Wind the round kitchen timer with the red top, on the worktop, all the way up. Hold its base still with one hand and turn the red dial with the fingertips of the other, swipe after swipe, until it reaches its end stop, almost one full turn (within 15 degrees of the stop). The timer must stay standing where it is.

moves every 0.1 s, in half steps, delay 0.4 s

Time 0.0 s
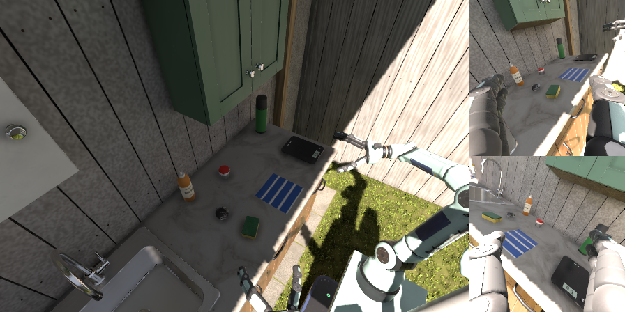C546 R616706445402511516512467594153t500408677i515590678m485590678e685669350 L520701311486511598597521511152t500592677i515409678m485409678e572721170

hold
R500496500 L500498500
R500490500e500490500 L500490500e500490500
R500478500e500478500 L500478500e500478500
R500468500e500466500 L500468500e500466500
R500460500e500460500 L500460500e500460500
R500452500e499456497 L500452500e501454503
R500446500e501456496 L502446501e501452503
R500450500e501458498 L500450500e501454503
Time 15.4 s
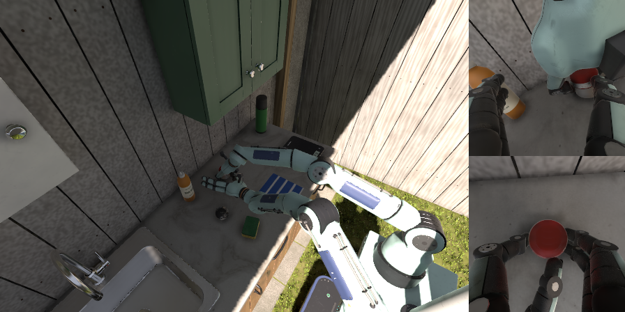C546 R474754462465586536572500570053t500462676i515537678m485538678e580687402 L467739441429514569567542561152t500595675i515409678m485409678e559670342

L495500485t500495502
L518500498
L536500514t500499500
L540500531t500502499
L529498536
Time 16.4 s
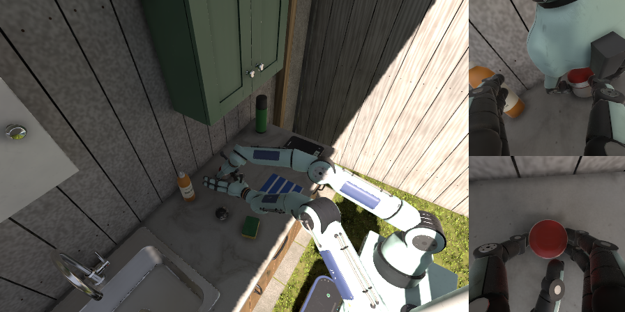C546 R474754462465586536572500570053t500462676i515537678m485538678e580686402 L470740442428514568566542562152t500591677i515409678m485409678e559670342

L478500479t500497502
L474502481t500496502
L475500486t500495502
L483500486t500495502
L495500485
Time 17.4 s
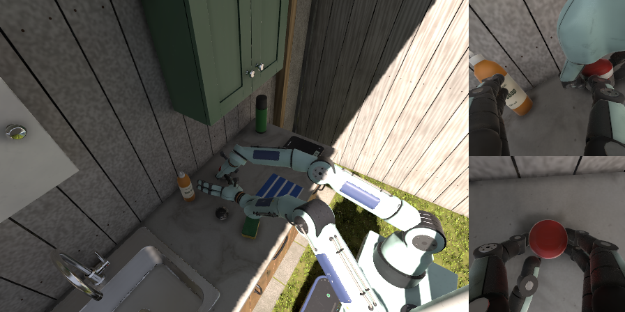C546 R474754462465586536572500570053t500462676i515537678m485538678e580686402 L463740436428514568567542561152t500590677i515409678m485409678e554669339

L489500510
L481500492
L482500484
L481500478
L478500479e489498495
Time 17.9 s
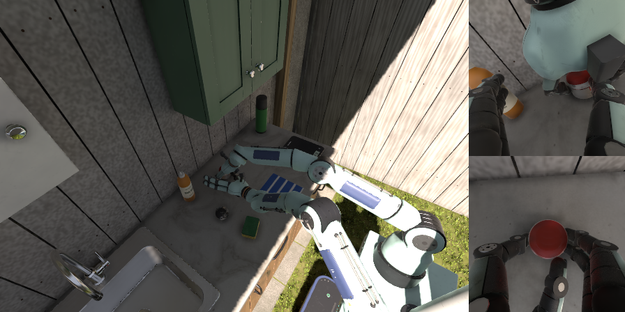C546 R474754462465586536572500570053t500462676i515537678m485538678e580686402 L469740443428514568566542562152t500592677i515409678m485409678e560670343

L473500483t500497502e492502497
L475500486t500496502
L484500485
L495502485t500495502
L517500496t500496502
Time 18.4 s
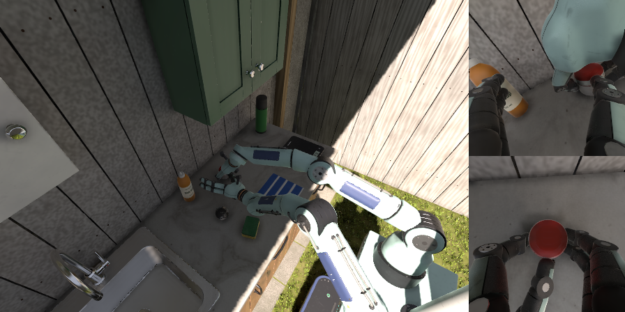C546 R474754462465586536572500570053t500462676i515537678m485538678e580686402 L465740439429514569567542561152t500594675i515409678m485409678e556669341

L536500514t500499500
L540498531t500501499
L531500537t500502499
L509500527
L491500511
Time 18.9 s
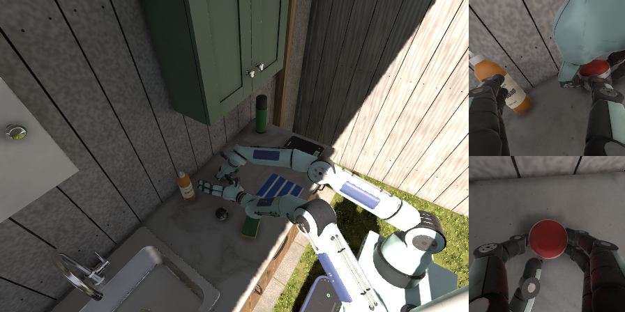C546 R474754462465586536572500570053t500462676i515537678m485538678e580686402 L465740437428514568567542562152t500590678i515409678m485409678e555668340

L483500494
L482500484
L480500480
L478500479
L474500481t500496502
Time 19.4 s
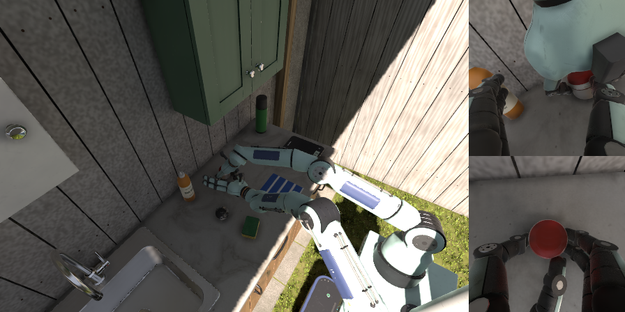C546 R474754462465586536572500570053t500462676i515537678m485538678e580686402 L469740443428514568567542562152t500593676i515409678m485409678e560671343

L474500485
L481502485t500496502
L495500485t500495502
L517498496
L537498512t500499500
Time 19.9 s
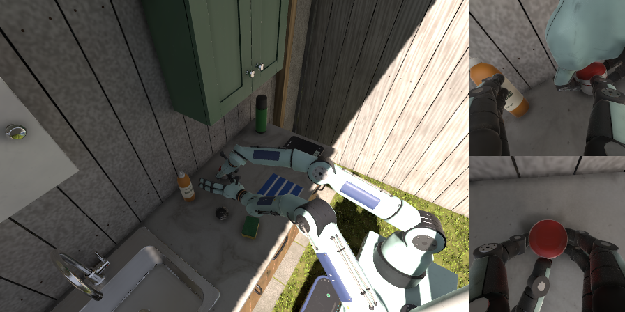C546 R474754462465586536572500570053t500462676i515537678m485538678e580686402 L464739438429514569567542561152t500594676i515409678m485409678e555669340

L540500531t500502499e539510521
L531500537
L510500528
L488500511
L480500494
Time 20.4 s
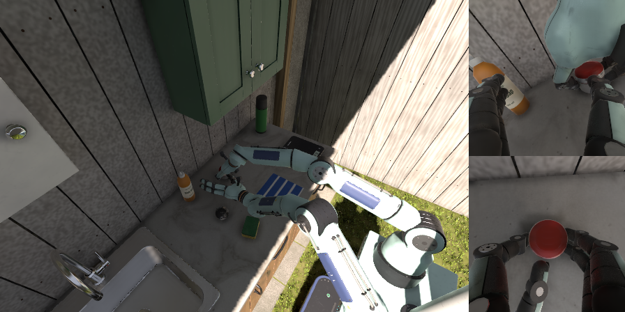C546 R474754462465586536572500570053t500462676i515537678m485538678e580686402 L466739437428514568567542561152t500590678i515409678m485409678e556668340

L483500482
L481502478
L478502479
L475500484t500497502
L474500488t500496502
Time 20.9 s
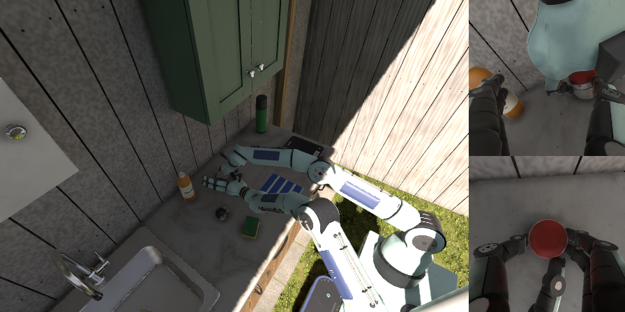C546 R474754462465586536572500570053t500462676i515537678m485538678e580687402 L468739442428514568567542562152t500594675i515409678m485409678e559671343

L481500492
Lt500495502
Lt500494502
L496500499
Lt500494502
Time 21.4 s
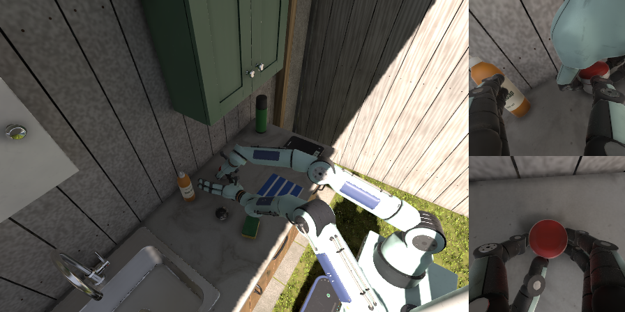C546 R474754462465586536572500570053t500462676i515537678m485538678e580687402 L463739438429514569567542561152t500595676i515409678m485409678e555669340

L494500498
L494498491502492504500t500495502
L499498490
L519498503
L537500520t500500501
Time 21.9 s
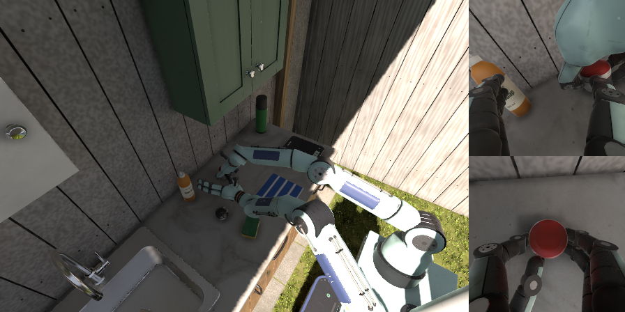C546 R474754462465586536572500570053t500462676i515537678m485538678e580687402 L463740437429515569568542561152t500592676i515409678m485409678e554669339

L539500535t500502499
L525500538t500503499
L501500524t500503498
L482500505t500503499
L479502491
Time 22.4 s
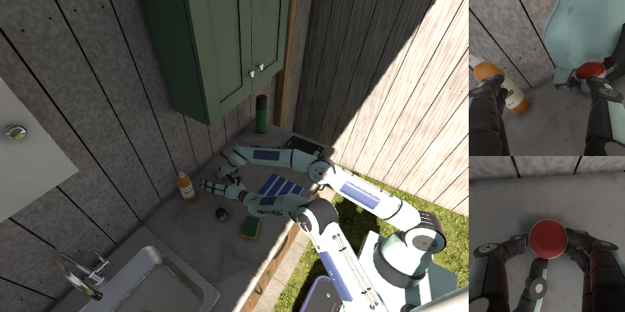C546 R474754462465586536572500570053t500462676i515537678m485538678e580686402 L467740439427513567565542563152t500588678i515409678m485409678e557669341

L482502484t500498501
L481504481499496502500t500495502e501502503
L479502481t500494503
L479502484t500493503
L480502487
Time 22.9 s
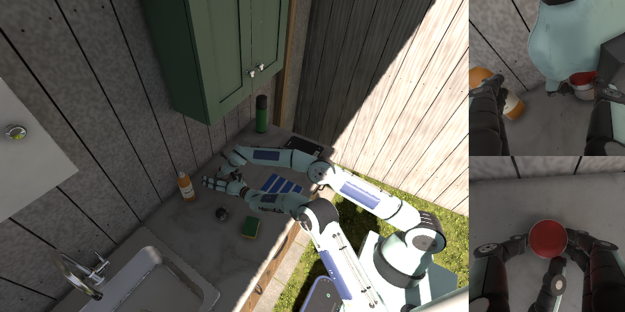C546 R474754462465586536572500570053t500462676i515537678m485538678e580687402 L468739442428513568566542563152t500597675i515409678m485409678e558671343

L483502494t500492503
Lt500493503
hold
hold
L495502492t500493503
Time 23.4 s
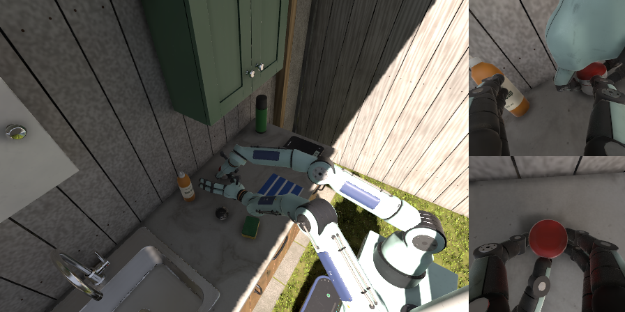C546 R474754462465586536572500570053t500462676i515537678m485538678e580687402 L465739438428514568566542562152t500594676i515409678m485409678e557670341

L498502484
L504500479
L511500476
L520494477t500503499
L526490481t500505498
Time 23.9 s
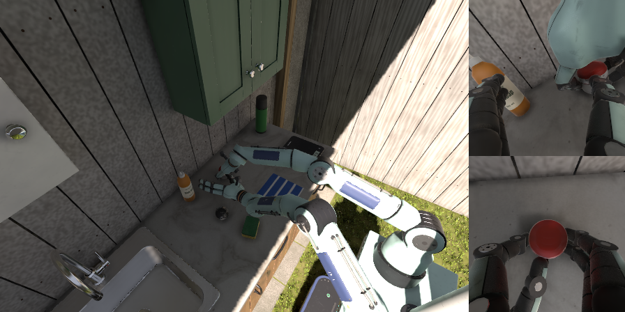C546 R474754462465586536572500570053t500462676i515537678m485538678e580687402 L465740438428514568566542562152t500591677i515409678m485409678e556669341

L531486489
L531484496
L525484502
L517490504
L509496501
